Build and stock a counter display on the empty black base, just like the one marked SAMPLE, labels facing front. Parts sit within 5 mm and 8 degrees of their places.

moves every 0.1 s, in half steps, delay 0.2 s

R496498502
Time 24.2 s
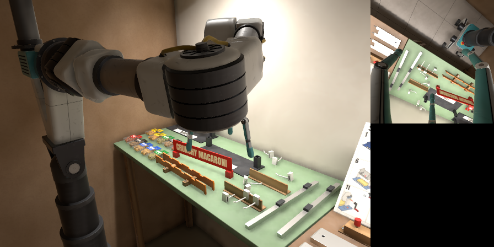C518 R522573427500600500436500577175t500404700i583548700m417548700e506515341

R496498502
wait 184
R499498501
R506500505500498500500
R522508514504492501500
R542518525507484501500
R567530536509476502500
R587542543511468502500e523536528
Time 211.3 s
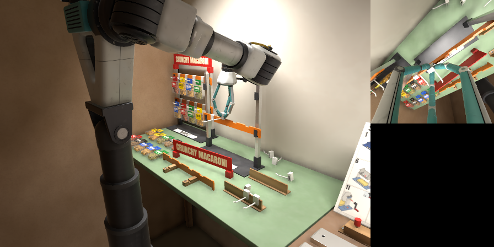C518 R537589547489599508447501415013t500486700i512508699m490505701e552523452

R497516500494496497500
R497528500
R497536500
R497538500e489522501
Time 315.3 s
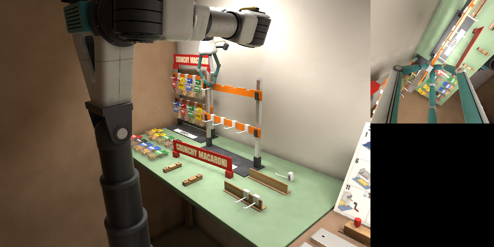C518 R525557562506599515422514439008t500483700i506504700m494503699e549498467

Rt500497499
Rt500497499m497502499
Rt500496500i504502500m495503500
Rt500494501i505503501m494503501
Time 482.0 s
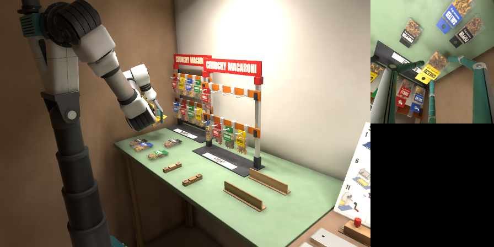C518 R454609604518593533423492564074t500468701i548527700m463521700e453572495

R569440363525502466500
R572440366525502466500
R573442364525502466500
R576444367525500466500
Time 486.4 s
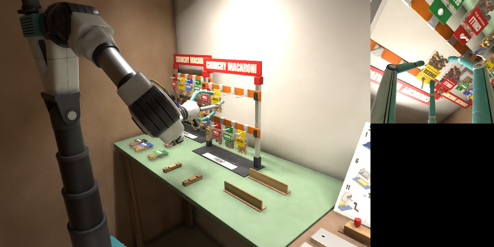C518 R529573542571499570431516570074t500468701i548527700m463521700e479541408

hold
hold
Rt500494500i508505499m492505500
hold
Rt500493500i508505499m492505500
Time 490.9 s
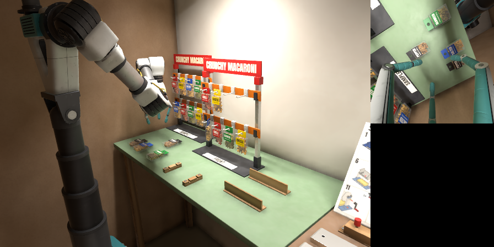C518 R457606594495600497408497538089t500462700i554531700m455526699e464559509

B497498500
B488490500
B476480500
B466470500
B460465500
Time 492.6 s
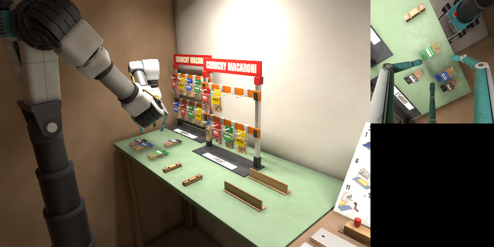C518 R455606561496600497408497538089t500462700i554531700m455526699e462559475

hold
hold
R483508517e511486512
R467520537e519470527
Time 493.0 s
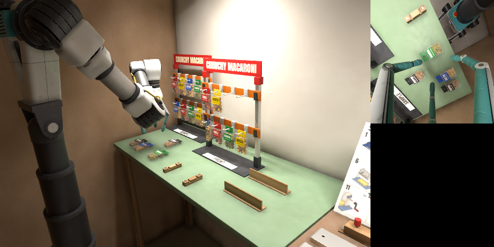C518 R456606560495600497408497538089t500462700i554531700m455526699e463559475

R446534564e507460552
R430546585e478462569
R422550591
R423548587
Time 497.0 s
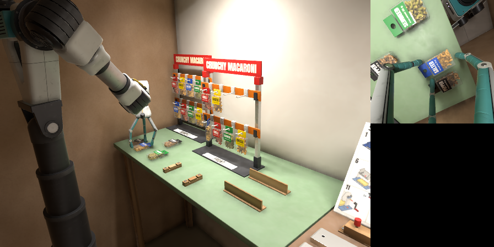C518 R437634583496600497407497537089t500462700i566538699m467519699e448552494

hold
hold
hold
R499498499t500506500i492496501m505497500
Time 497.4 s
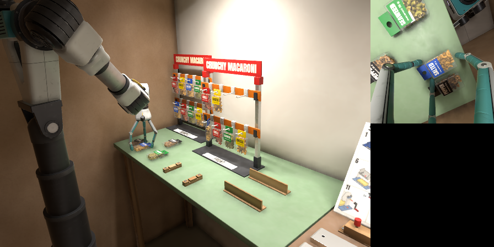C518 R436637582496600497407497537089t500462700i566538699m467519699e447552494

hold
Rt500506500m505497501
Rt500507499i495497500m505497500
Rt500507499i494495500m505497500
Rt500508499i492494501m507497499
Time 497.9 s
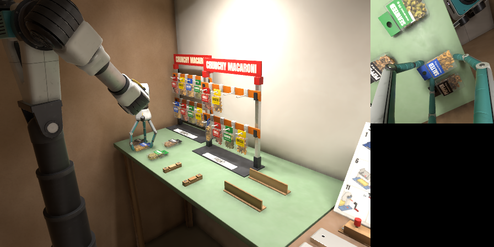C518 R436637582496600497407497537078t500468700i560535700m471516700e447552494

Ri493493501m507496499
Rt500508499m508496499
Rt500508498m508495498
hold
hold
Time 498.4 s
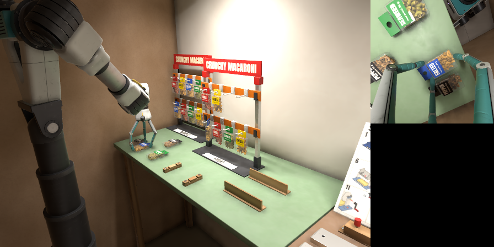C518 R436637582496600497407497537075t500470700i561535700m473516700e447552494

R497474500
R499450499
R501430496501500499500
R505422486503500494500
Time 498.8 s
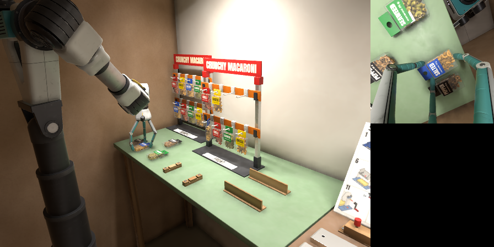C518 R436636582496600497407497537075t500471700i562535700m474517700e448552494

R514418472508500488500
R524416455513500482500
R536408436520500475500
R548396419524502468500
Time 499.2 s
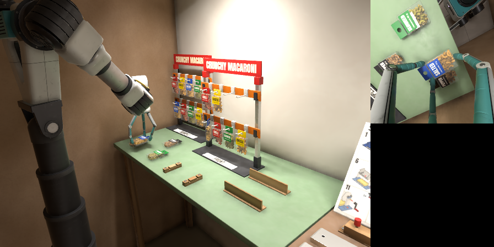C518 R437625581498600499407499537075t500471700i562535700m474517700e452553491

R560388409528502463500
R568386403529502462500
R578390401529502459500
R585396402527502460500
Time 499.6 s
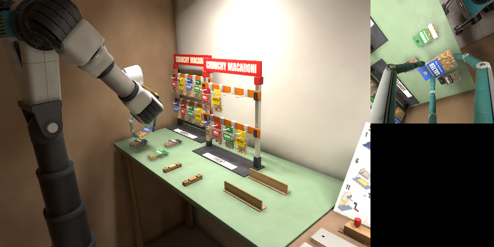C518 R446610571514598512408508538075t500471700i562535700m474517700e462558477

R594402404527502460500
R600406407529502462500
R604410408529502462500
R605412409529502462500
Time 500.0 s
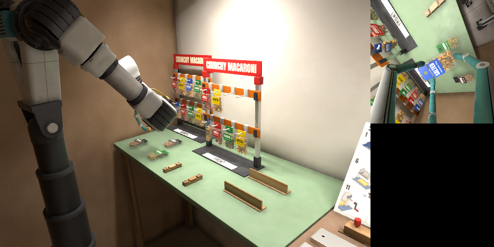C518 R461593557534590527412521542075t500471700i562535700m474517700e475559461

R611418412529502459500
R617426414530500457500
R626440419533500454500
R629450425536500454500
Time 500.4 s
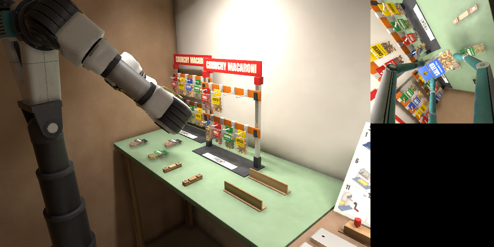C518 R479578543552575541417532547075t500471699i562535700m474517700e487554442

R625462435534500456500e536430342
R616472445532500459500e525432364
R606482463526500465500e518438393
R595492478520500472500
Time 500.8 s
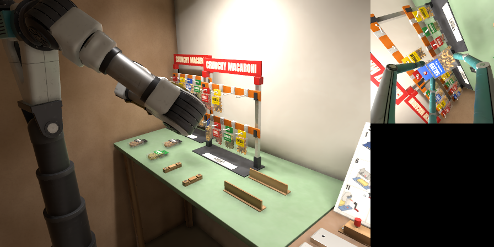C518 R501568532567552552426541554075t500471699i562535700m474517700e495545417

R579498490514500481500
R559500497509500487500
R534502501
R516500501
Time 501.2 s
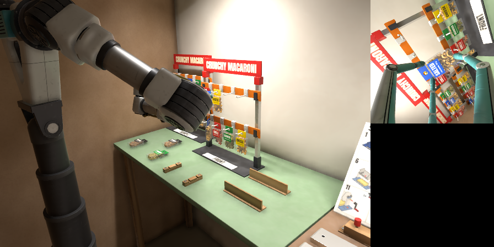C518 R518565527575534557434545560075t500471699i562535700m474517700e498537404

hold
hold
hold
R511494488
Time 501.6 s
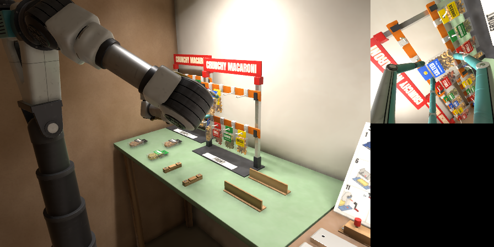C518 R523566528576530558435546561075t500471699i562535700m474517700e498536402

R523492477
R535490467
R538488467
R532490473503500500500
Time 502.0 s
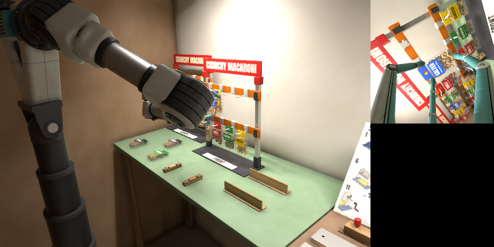C518 R525565526576530558435546561075t500471699i562535700m474517700e498535400

R523494483
R515498492
R511500499501500499500
R509502505501500496500
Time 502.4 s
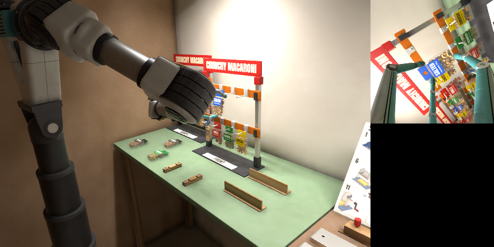C518 R530564522576530558435545561075t500471699i562535700m474517700e499529395

R510506509503500494500
R513510512505500491500
R515512513509500487500
R518512516512500484500
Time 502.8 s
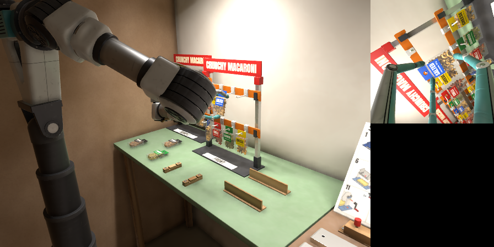C518 R533565522576528559436546561075t500471699i562535700m474517700e499529395

R519510517514500481500
R522508520514500481500
R522508520514500481500
R519508517513500482500
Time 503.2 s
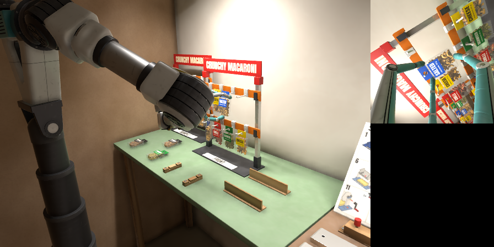C518 R536567525578517560440547565075t500471699i562535700m474517700e498533397

R515510513510500485500
R508506509
hold
hold
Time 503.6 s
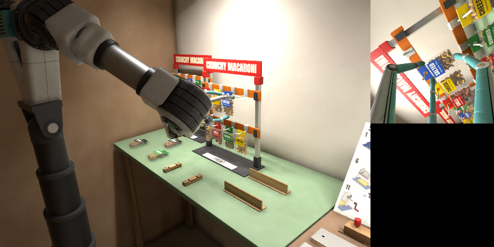C518 R540568528579506560445548568075t500471699i562535700m474517700e497537400

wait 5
R494496500
hold
hold
hold
Rt500494500i504502500m494503500
Ri505503499
Rt500493500i506503499m494504500
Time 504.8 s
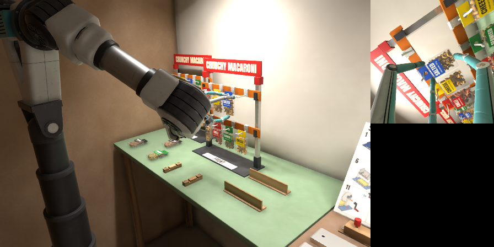C518 R540568528579505561445548568075t500471699i562535700m474517700e496538401

Rt500493500i504502500m496502500
Rt500497500i500501500m498500500
Rm500499500
Rt500501500i498500500
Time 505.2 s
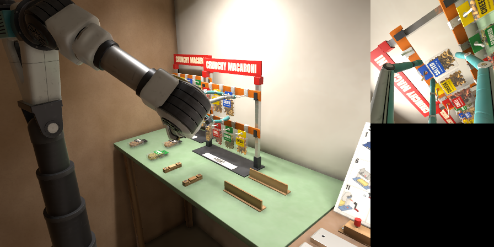C518 R540568528579505561445548568090t500462699i568538699m468520700e496538401

Rt500501500
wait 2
R481496488e502490489
R465494477e500488479
R448492465e497488470
R441492458e494490468
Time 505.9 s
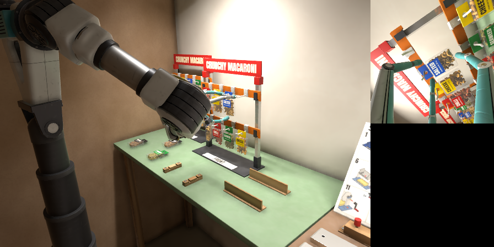C518 R539568527579505561445548568089t500462699i567538699m467520700e496538400

R437494462497500503500
R436494472495500506500
R430502488488500516500
R421510502480500525500
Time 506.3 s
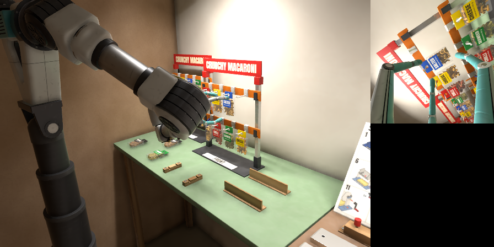C518 R530567521579506561444548568089t500462699i567538699m467520700e496536396

R406518515472500537500
R391526526464500546500
R380536538458500553500e494546575
R375546547455500556500e491552600
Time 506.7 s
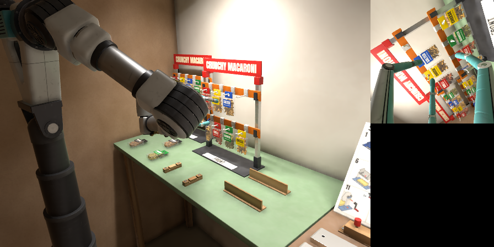C518 R518570521577523559438547563089t500462699i566538699m467520700e494538396

R371558557454498558500e487556620
R372568562454498558500e479556631
R376576569454498558500
R382580575454498558500
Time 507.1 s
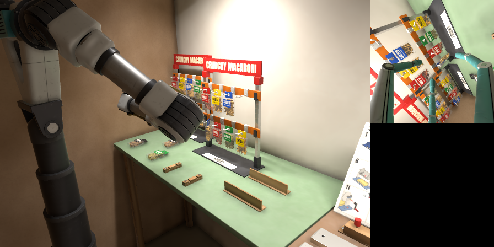C518 R499581528565558549425539553089t500462699i566538699m467520700e493547411

R391584577455498559500
R400586579455498559500
R410588580455498559500
R418590580455498559500
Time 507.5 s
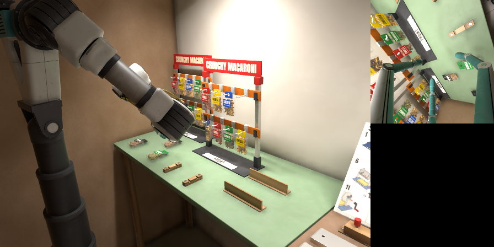C518 R480596538542585532414526544089t500462699i566538699m467520700e487555433

R428584578458498556500
R439578571462500552500
R454560558471500541500
R466544542480500531500
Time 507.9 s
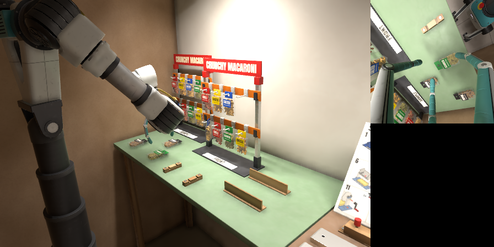C518 R466611550514599509409509539089t500462699i566538699m467520700e479558454

R479526524488500519500
hold
hold
hold
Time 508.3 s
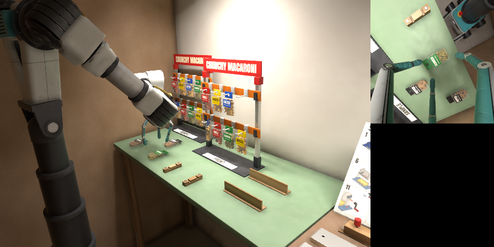C518 R460619555497600497408498539089t500462699i566538699m467520700e474556467

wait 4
R499500499
hold
hold
hold
R497516500
